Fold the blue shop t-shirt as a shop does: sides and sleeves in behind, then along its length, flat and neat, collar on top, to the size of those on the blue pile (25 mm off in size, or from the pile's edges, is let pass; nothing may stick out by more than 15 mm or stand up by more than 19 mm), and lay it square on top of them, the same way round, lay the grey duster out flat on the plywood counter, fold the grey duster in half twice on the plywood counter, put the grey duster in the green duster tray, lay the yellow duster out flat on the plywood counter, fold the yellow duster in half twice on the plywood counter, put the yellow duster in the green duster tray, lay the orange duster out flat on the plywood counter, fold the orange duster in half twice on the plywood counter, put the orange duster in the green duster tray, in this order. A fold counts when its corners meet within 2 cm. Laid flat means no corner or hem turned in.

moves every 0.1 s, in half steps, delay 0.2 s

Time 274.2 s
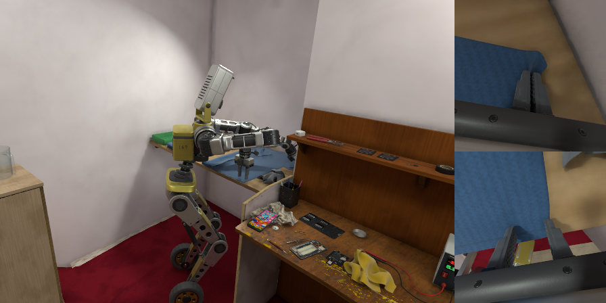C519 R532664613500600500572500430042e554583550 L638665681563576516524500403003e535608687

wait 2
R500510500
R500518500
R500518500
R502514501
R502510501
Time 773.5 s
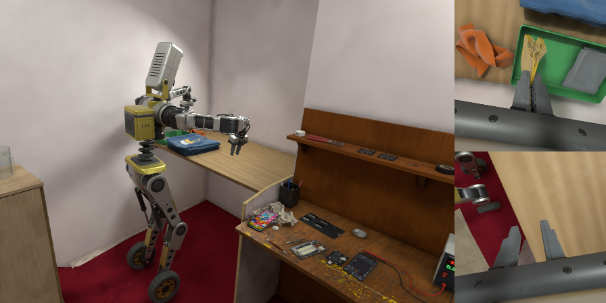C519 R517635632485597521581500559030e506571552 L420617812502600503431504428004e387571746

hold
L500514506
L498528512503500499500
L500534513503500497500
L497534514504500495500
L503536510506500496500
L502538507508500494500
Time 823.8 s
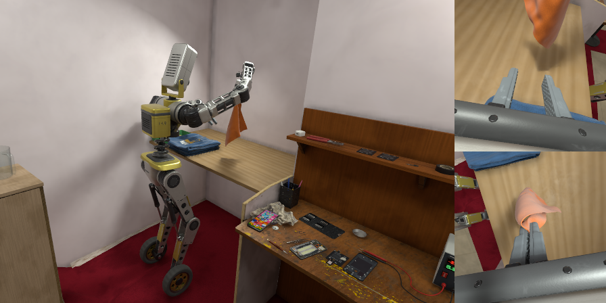C519 R523562702482597517569500572002e521543630 L482615742562556445433500426036e377595760

hold
hold
hold
hold
hold
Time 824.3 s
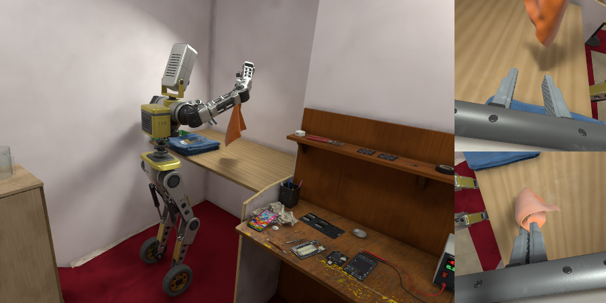C519 R523562702482597517569500572002e521543630 L482615742562556445433500426036e377595760

hold
hold
hold
hold
hold
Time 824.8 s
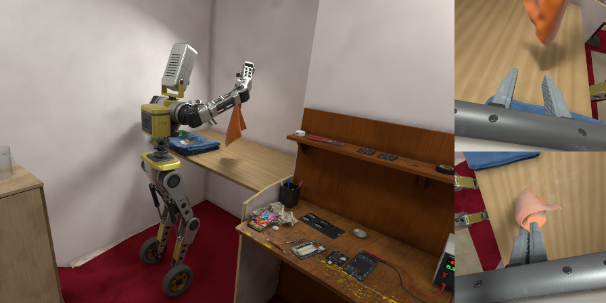C519 R523562702482597517569500572002e521543630 L482615742562556445433500426036e377595760

hold
hold
hold
hold
hold
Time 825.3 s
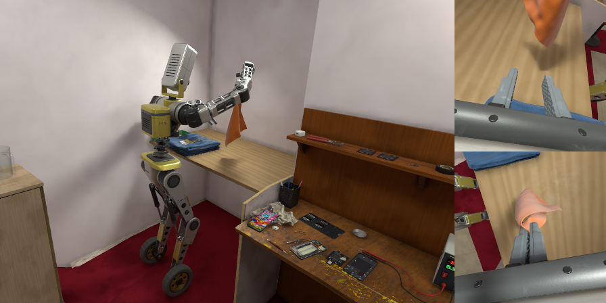C519 R523562702482597517569500572002e521543630 L482615742562556445433500426036e377595760

hold
hold
hold
hold
hold
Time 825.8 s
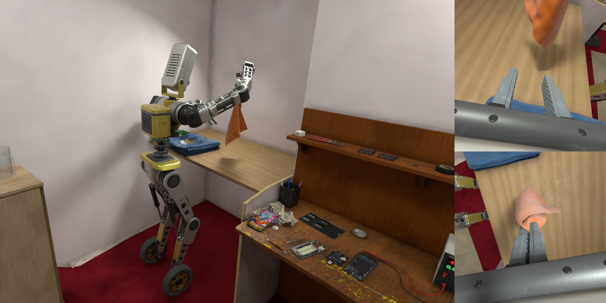C519 R523562702482597517569500572002e521543630 L482615742562556445433500426036e377595760

hold
R501500498501488496500
R504500495504476495500
R504502495506470496500
R504500495506468496500e500498494
R504500495505468493500
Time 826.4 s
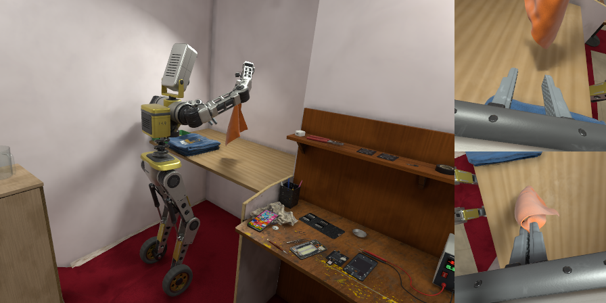C519 R523562702483597517563498578002e521544630 L482615742562556445433500426036e377595760

R502498494505470493500e498492493
R502500494504470495500
R504498495506470496500
R504500495506468496500
R504500495505468493500
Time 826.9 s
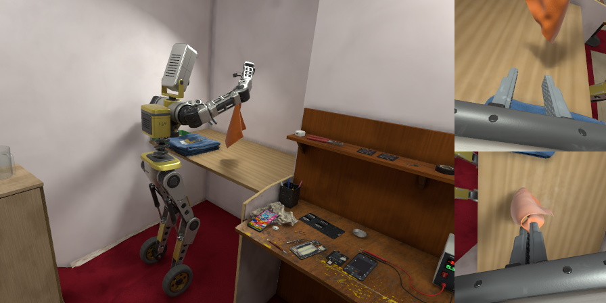C519 R524562700483597516534491593002e522543629 L482615742562556445433500426036e377595760

R504500495505470493500
R501500496504470495500e499494491
R501500496506470496500 L500500500496502499500
R504500495506468494500e501492492 L503500499495502496500
R504500495505468493500 L503500497496504494500
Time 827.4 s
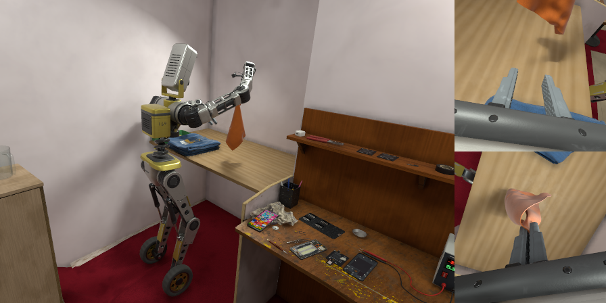C519 R525562699484597516508486599002e522543628 L482615742562556445433500426036e377595760

R502500494504470495500 L504498495494504494500
R502500494504470495500 L505498493494504494500
R504500495504470495500 L507498492494504494500
R504500495504472495500e500494494 L509496493494504494500
R504500495504472495500e497486490 L510496491493502495500
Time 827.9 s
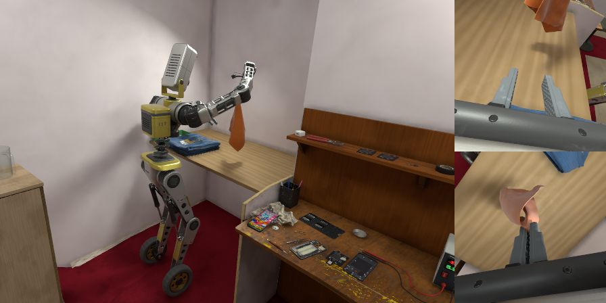C519 R525562697484598515479481596002e522543627 L482614741562550440431500428036e378597760

R504500495504470495500 L509496486493502495500
R504500495504470495500 L511496487496504494500
R504500495504472495500 L513496488496504494500
R502502494504472495500 L514496486494504494500
R502502494504470495500 L514496484494504494500
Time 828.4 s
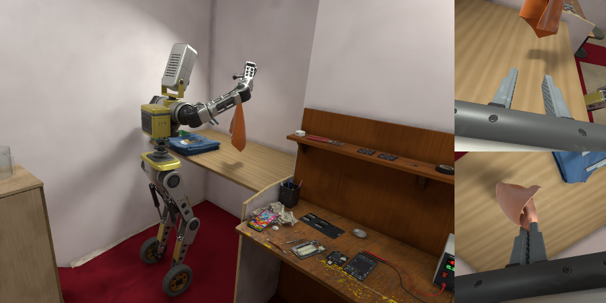C519 R526562696485598515452480586002e522542625 L485613738563543435428499430036e380600759

R504500495504470495500 L515494482494504494500
R504500495504470495500 L515494482494504494500
R504500495504470495500e499498496 L515494482494504494500e513504500
R502500494504472495500 L516494480494502494500
R502500494504472495500 L516494480495502496500
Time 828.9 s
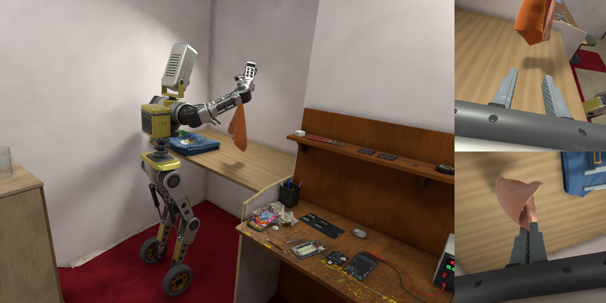C519 R527562695485598514430480568002e523543625 L489612734563535430426500433036e384603758

R503502497502470494500 L518494479495504496500
R503502497502472494500 L517494481494504494500
R501500498501484498500 L510496489
R501498498500494500500
hold
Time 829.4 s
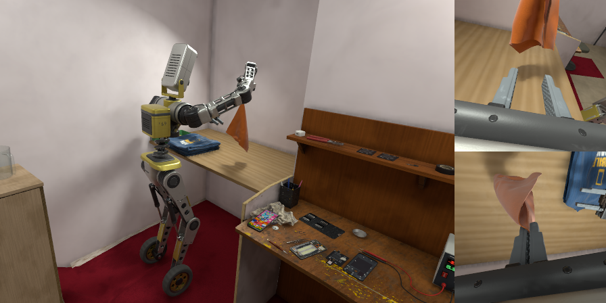C519 R528563694487598513413482546002e524544624 L493610728562528427424500435036e388605758

hold
hold
hold
hold
hold
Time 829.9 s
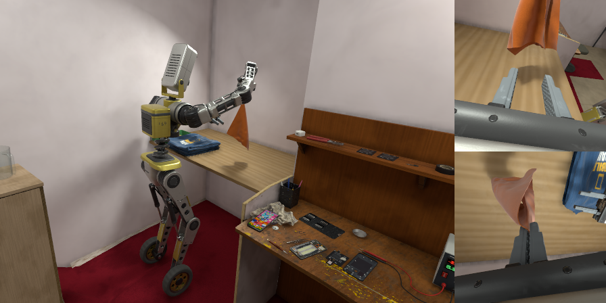C519 R528563693486598513412482544002e523544625 L494610728562527426424500436036e389605757

hold
hold
hold
hold
hold
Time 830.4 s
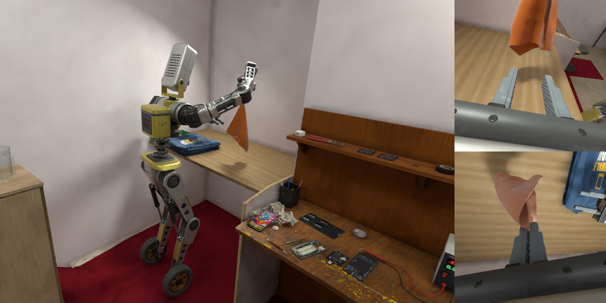C519 R528563693486598513412482544002e523544625 L494610728562527427424500436036e389605757

hold
hold
hold
hold
hold
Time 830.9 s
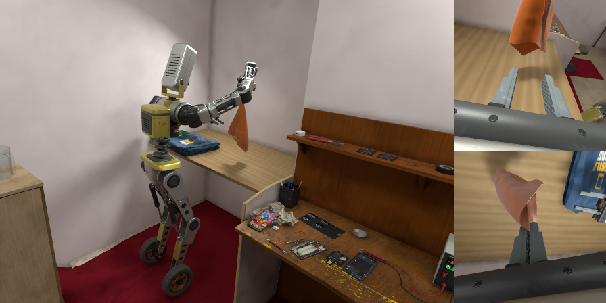C519 R528562693486598513412482544002e523544625 L494610728562527427424500435036e389605757

hold
hold
hold
hold
hold
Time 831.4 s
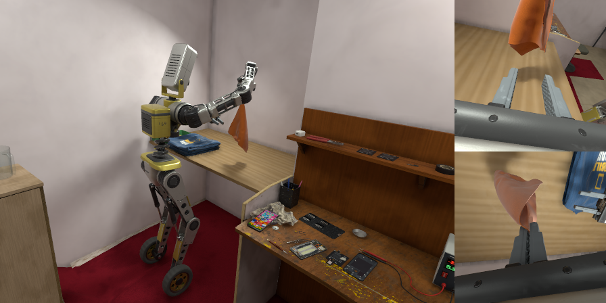C519 R528562693486598513412482544002e523544625 L494610728562527427424500435036e389605757

hold
hold
hold
hold
hold
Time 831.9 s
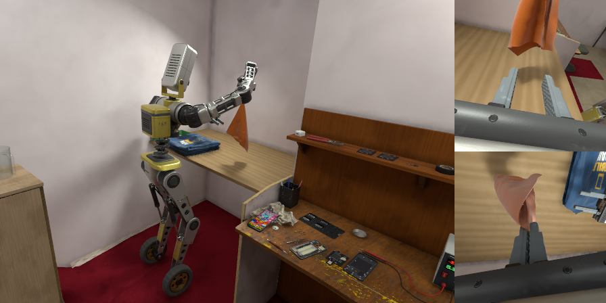C519 R528562693486598513412482544002e523544625 L494610728562527427424500436036e389605757

hold
hold
hold
hold
hold
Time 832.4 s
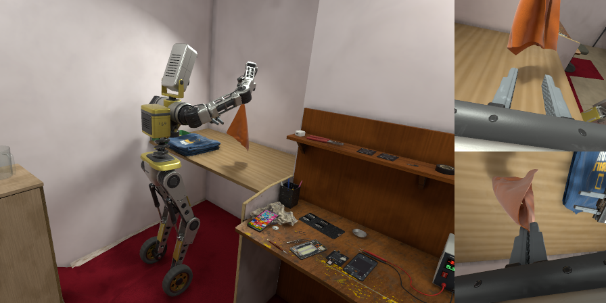C519 R528562693486598513412482544002e523544625 L494610728562527427424500436036e389605757

hold
hold
hold
hold
hold
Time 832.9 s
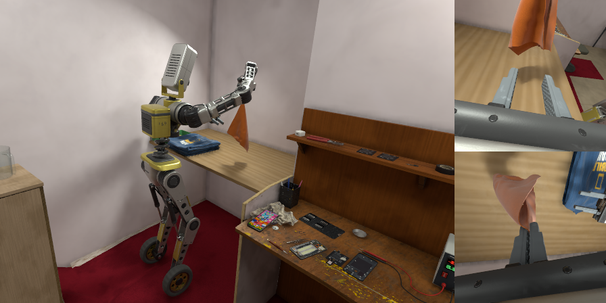C519 R528562693486598513412482544002e523544625 L494610728562527427424500436036e389605757

hold
hold
hold
hold
hold
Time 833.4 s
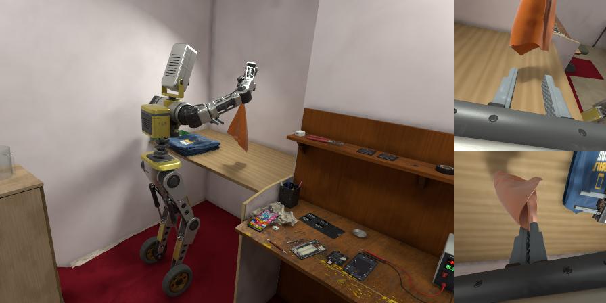C519 R528562693486598513412482544002e523544625 L494610728562527427424500436036e389605757

hold
hold
hold
hold
hold
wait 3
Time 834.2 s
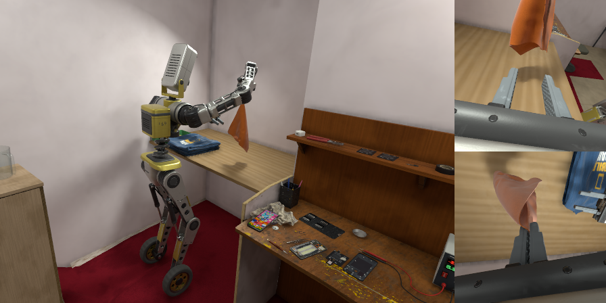C519 R528562693486598513412482544002e523544625 L494610728562527427424500436036e389605757

hold
hold
hold
hold
hold
